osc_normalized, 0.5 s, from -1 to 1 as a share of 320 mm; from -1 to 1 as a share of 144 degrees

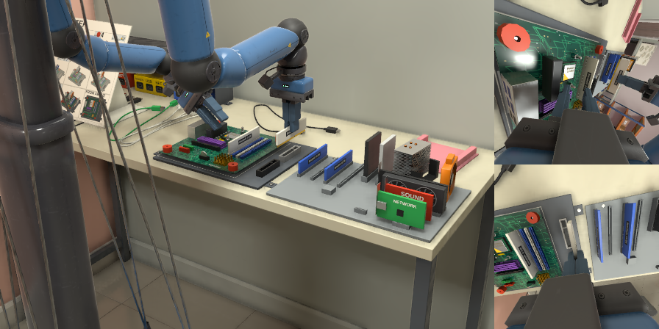R 443 -240 926, 0 0 -100, 0 -100 0, 5. L 446 -12 891, 0 -78 -62, 0 -62 78, 26. Base. Camera -798 -1001 1489, 74 53 -42, 58 -82 -3

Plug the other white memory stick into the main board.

[-0.012, 0.318, -0.061, 0.000, 0.000, 0.000, 1.00, 0.000, 0.000, 0.000, 0.000, 0.000, 0.000, 0.44, 0.000, 0.000, 0.000]
